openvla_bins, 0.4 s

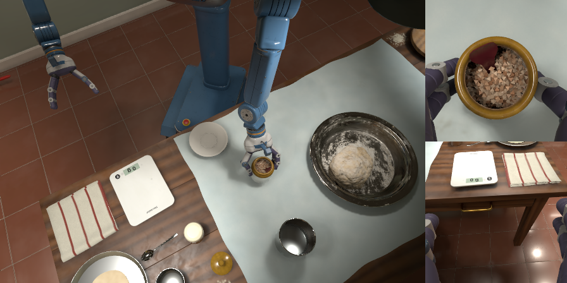R -485 -155 1008, 37 92 9, -91 38 -19, 126, tips 0 -75 146, 12 74 147, -12 74 147. L 171 92 999, 21 81 55, -94 31 -10, 69, tips 0 44 146, 12 -43 147, -12 -43 146. Camera 997, -5 -44 -90

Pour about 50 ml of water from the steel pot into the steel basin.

128 128 128 128 128 128 255 128 128 128 128 128 128 128 128 128 128 128 128 128 128 128 111 128 127 128 128 129 128 128 129 128
